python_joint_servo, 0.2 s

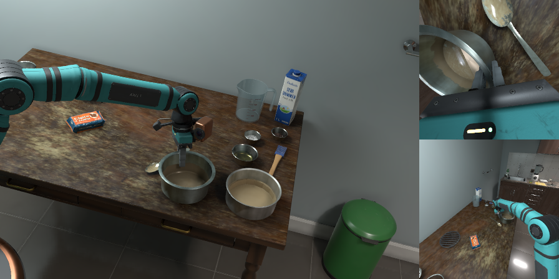R joints 4 23 87 -17 73 19, 848 -122 51, -8 -27 -96, 29 91 -28, 14. Camera 140 -1178 1172, 48 62 -62, 84 -52 13
arm.servo_j([0.077, 0.401, 1.527, -0.290, 1.279, 0.325])
arm.gripper.move(0.014)

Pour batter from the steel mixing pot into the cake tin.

arm.servo_j([0.075, 0.402, 1.525, -0.298, 1.284, 0.329])
arm.gripper.move(0.000)
